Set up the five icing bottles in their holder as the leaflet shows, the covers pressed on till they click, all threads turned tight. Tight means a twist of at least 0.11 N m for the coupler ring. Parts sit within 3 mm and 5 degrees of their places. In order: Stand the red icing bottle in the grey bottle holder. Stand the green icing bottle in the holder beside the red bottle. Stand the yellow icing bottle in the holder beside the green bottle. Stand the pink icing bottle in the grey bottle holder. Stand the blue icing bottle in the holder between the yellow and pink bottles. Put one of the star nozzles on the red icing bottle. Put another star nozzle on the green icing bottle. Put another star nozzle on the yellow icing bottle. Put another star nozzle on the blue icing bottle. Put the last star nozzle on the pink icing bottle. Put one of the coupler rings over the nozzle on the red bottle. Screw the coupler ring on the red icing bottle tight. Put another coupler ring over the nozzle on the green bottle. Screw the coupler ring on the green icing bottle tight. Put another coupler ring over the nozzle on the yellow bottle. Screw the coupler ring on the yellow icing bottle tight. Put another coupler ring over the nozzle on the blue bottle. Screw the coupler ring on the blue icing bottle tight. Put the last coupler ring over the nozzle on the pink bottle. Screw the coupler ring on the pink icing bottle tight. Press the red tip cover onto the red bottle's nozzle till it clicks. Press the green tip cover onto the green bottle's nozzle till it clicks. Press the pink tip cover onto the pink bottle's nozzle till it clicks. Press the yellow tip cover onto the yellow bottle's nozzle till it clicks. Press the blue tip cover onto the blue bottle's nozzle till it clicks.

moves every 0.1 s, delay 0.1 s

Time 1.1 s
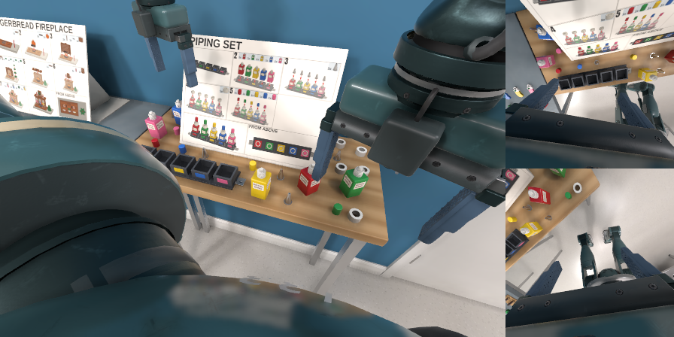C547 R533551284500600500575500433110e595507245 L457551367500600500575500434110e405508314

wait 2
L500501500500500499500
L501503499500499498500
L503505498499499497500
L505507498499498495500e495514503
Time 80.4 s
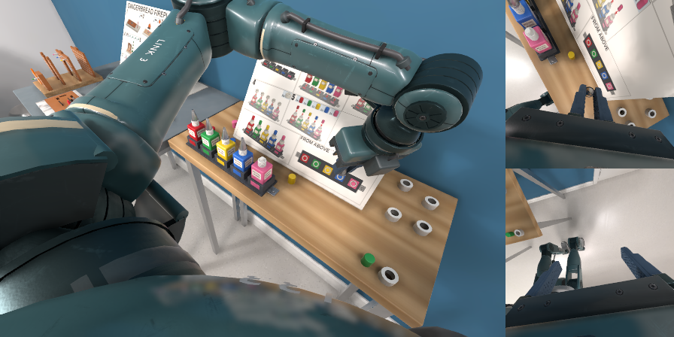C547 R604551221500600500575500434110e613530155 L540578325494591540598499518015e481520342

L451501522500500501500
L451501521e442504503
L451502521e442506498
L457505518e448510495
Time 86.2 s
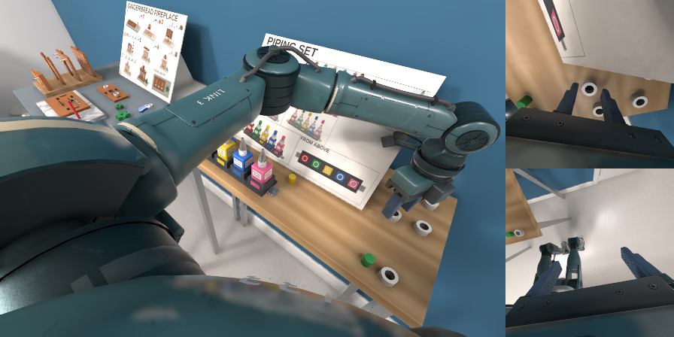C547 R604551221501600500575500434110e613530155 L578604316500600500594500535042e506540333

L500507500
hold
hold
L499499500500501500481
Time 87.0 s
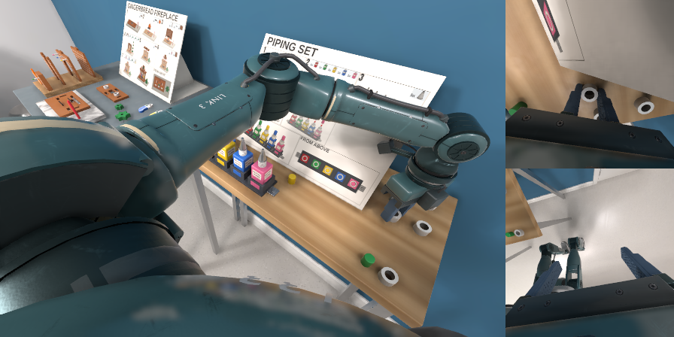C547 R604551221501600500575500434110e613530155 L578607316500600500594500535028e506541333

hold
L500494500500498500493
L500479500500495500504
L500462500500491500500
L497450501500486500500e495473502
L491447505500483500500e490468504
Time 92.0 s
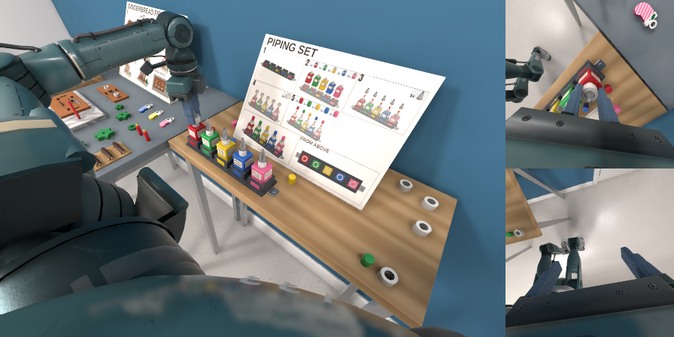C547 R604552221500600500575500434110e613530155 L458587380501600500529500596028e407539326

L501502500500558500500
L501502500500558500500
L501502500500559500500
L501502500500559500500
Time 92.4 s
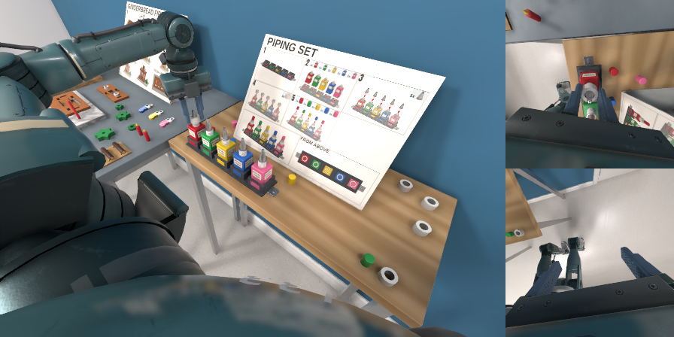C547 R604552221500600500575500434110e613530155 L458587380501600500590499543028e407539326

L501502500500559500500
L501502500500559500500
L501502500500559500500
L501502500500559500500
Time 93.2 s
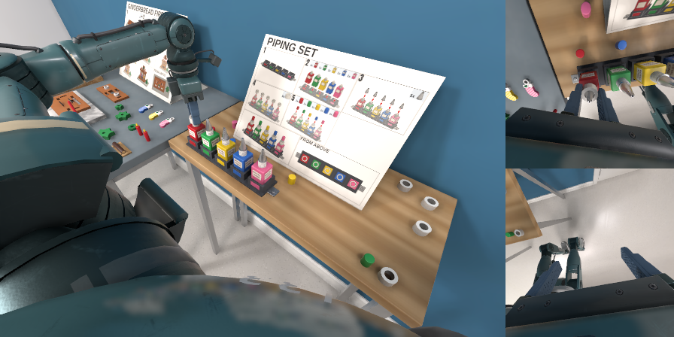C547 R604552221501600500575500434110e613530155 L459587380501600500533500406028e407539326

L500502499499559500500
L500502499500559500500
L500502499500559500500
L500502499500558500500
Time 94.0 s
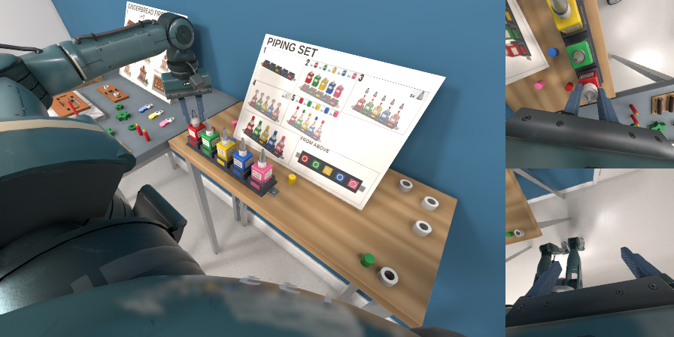C547 R604552221501600500575500434110e613530155 L459588380501600500403501478028e407539326

L500502500500559500500
L500502500499555500500
L500502500499535500500
hold
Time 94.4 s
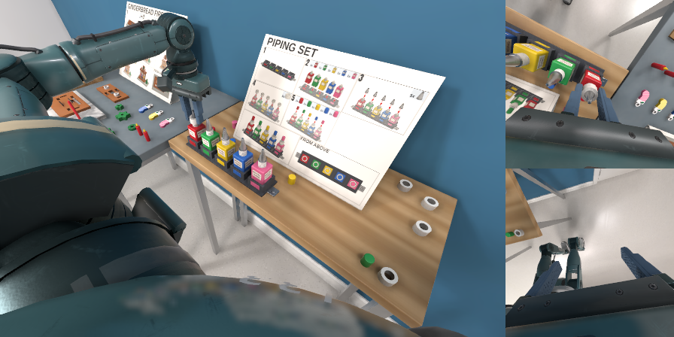C547 R604552221501600500575500434110e613530155 L458588380501600500415500553028e407539326

L500502499500503499500
hold
hold
L500500500500500500500
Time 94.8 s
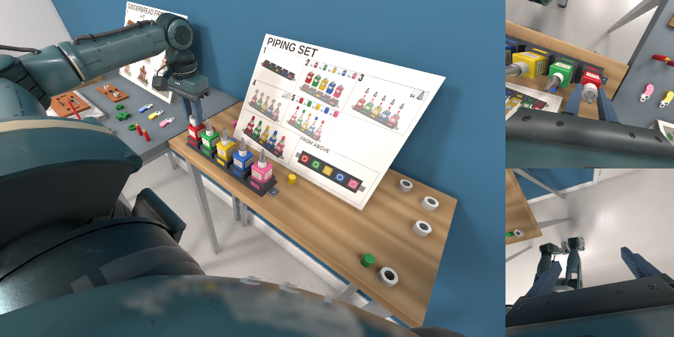C547 R604552221500600500575500434110e612530155 L458588380501600501418501558028e406539326

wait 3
L500501500499477500511
L501502499499454500500
L501502500500443500500
L501500500500442500500
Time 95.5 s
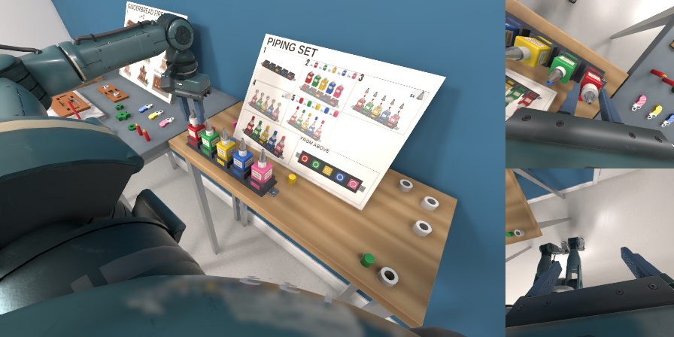C547 R604552221501600500575500434110e613530155 L458588380501600500404501529039e407539326

L501500500500442499500
L501500500500442499500
L500500501500442500500
L500500501500442500500
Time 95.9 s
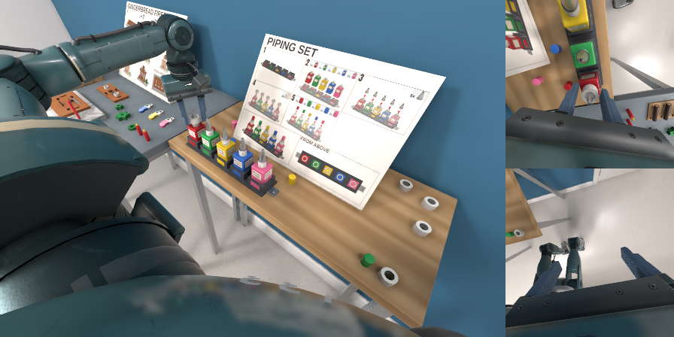C547 R604552221501600500575500434110e613530155 L459588380502600500414502448039e406539326

L501500501500442500500
L500500500499442500500
L500500501499442499500
L500500501500442499500
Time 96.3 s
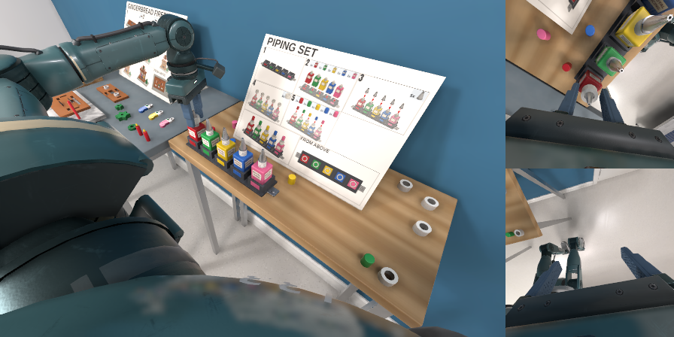C547 R604552221501600500575500434110e613530155 L459588380501600500481501402039e407539326

L500500501500442500500
L500500500500442500500
L500500500500443500500
L499500500500442500500
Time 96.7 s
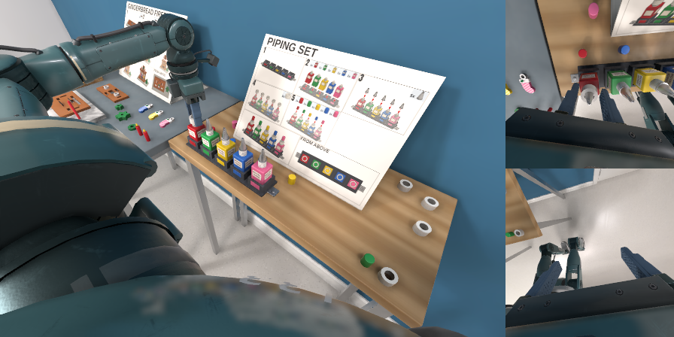C547 R604552221501600500575500434110e612530155 L459588380502600501560500420039e407539326

L499500501500442500500
L499500501500442499500
L499500500500443499500
L499500499500442500500
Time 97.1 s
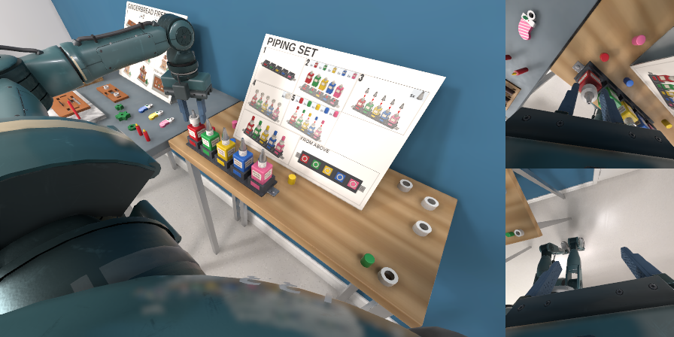C547 R604552221500600500575500434110e613530155 L458588380501600501600499491039e407539326

L500500499499442500500
L500500500499442499500
L499500500500442499500
L499500499500442500500
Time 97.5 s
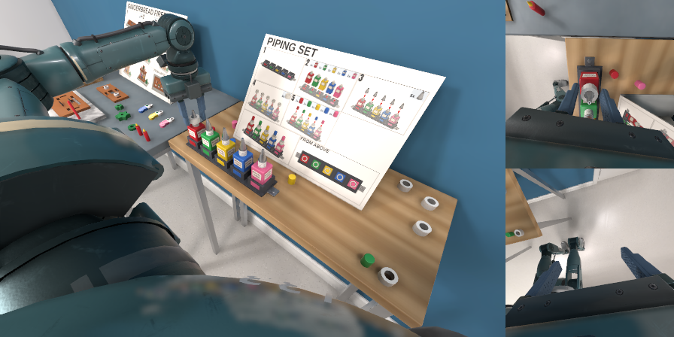C547 R604552221500600500575500434110e612530155 L458588380501600500573499568039e407540326

L500500499500442500500
L500500499500442500500
L500500499500442500500
L500500499500446500500
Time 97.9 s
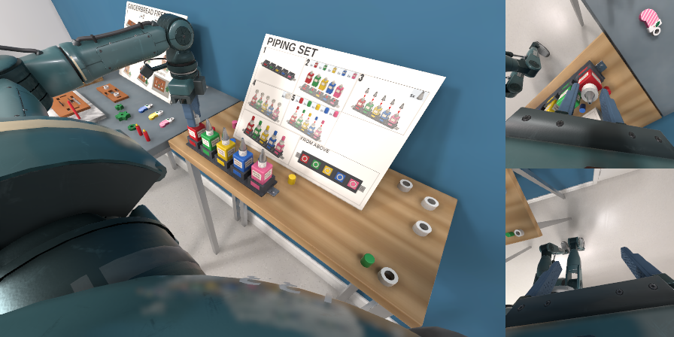C547 R604552221500600500575500434110e613530155 L458588380500600500499500600039e407540326

L501500500500465500500
L501500500500486500500
L500500500
hold
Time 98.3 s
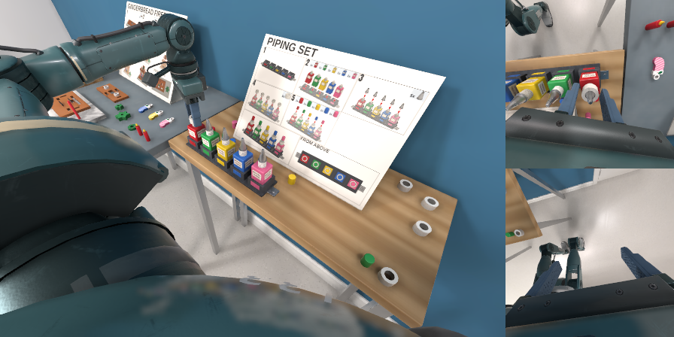C547 R604552221501600500575500434110e613530155 L458588380500600500449500586039e407540326

L500500500500502500486
L500500500500512500500
L500500500500525500500
L500500500500541500500
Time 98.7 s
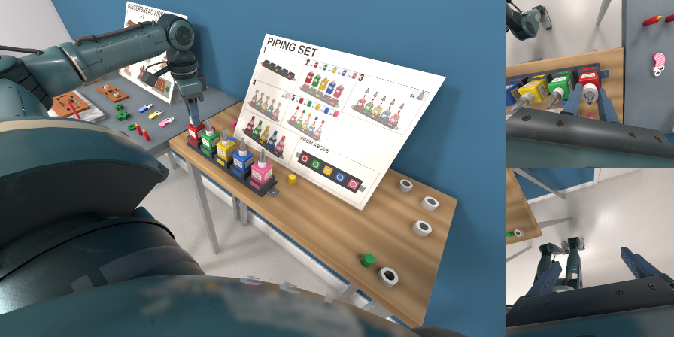C547 R604552221501600500575500434110e612530155 L458588380500600500459500591029e407540326

L500500501500554500500
L500501501499559500495
L500501501499560500500
L500500500500560500500
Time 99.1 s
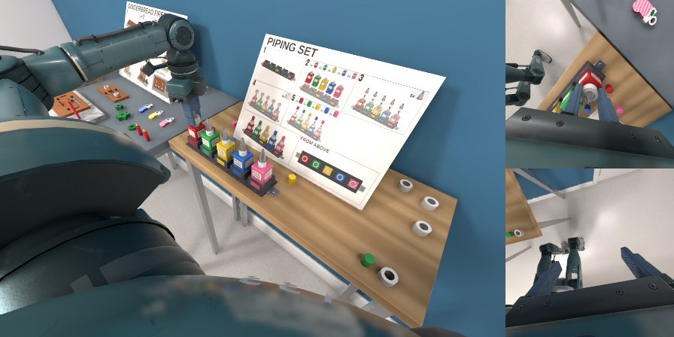C547 R604552221501600500575500434110e613530155 L458588380500600500533500594028e407540326

L500500500500561500500
L501500500499561500500
L501500501499560500500
L501500500499560500500
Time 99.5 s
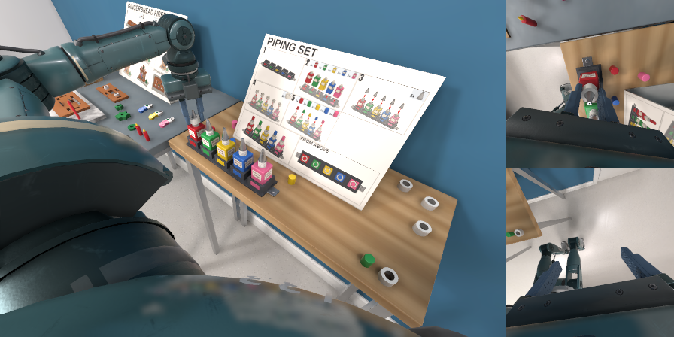C547 R604552221501600500575500434110e613530155 L458588380500600500593500535028e407540326

L501500500500560499500
L501500500500560499500
L501500500500561500500
L501500499500561500500
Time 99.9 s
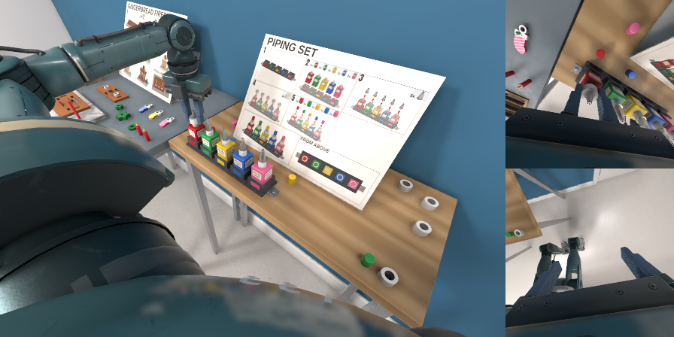C547 R604552221501600500575500434110e613530155 L458588380500600500588500452028e407540326

L501500499500561500500
L501500499499560500500
L501500499499560500500
L500500499499560500500
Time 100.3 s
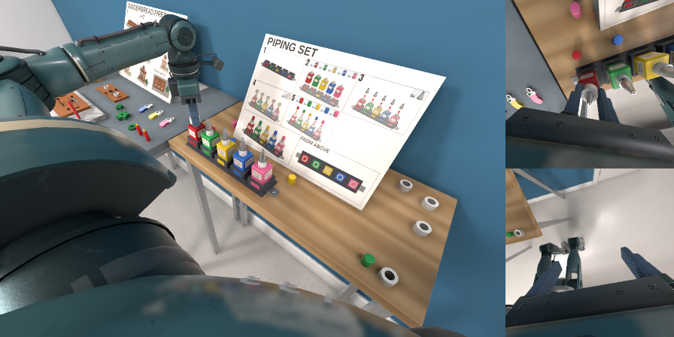C547 R604552221501600500575500434110e613530155 L459588380500600500519500402028e407540326

L500501499500560500500
L500501499500560500500
L500501499499560500500
L500501500499561500500
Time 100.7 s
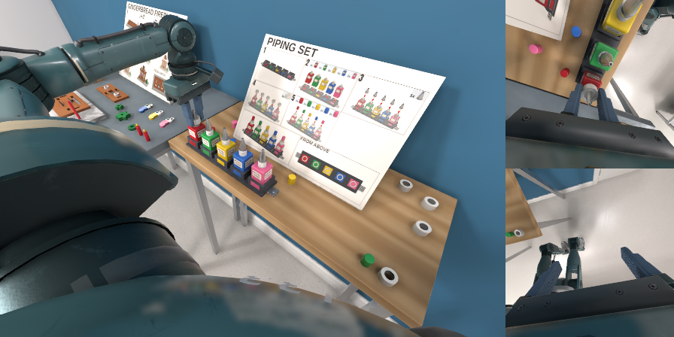C547 R604552221501600500575500434110e613530155 L459588380500600501438501422028e407540326

L499501500499560500500
L499501500500560500500
L499501500500560500500
L499501500499560500500
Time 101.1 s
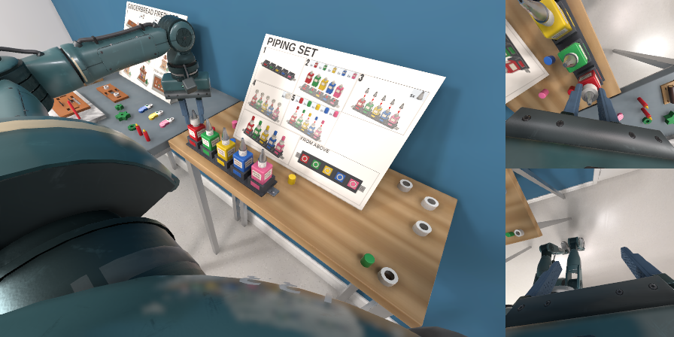C547 R604552221501600500575500434110e613530155 L458588380500600501400500497028e407540326

L499501500499557500500
L500500500500536500500
L500500500500514500500
hold
